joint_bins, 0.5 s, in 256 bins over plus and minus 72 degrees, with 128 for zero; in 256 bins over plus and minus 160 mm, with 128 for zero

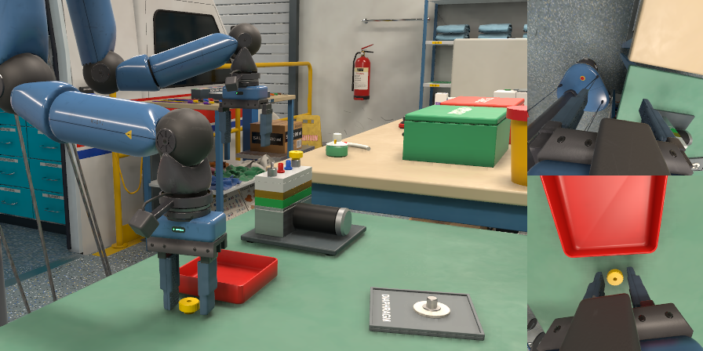R joints 35 -5 91 0 -86 -103, 342 -400 17, 1 0 -100, 93 -37 0, 42. L joints -2 2 107 0 -109 60, 444 200 152, 0 0 -100, 85 -53 0, 94. Torso joints 801. Base. Camera 386 -1166 347, 7 98 -20, 100 -7 0

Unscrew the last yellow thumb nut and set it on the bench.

114 126 150 127 108 158 115 128 128 128 128 128 128 255 128 128 128 128
